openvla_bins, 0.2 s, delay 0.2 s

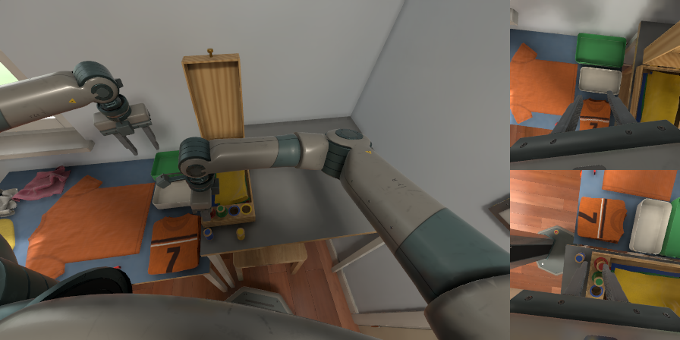R -156 133 621, -11 62 78, -14 -78 61, 37. L -380 -76 665, -7 48 88, 92 -30 24, 59. Base. Head 10 52. Camera 675, 0 -61 -79

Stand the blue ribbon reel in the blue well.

129 139 125 128 128 128 73 128 128 128 128 128 128 118 128 128 128 128 128
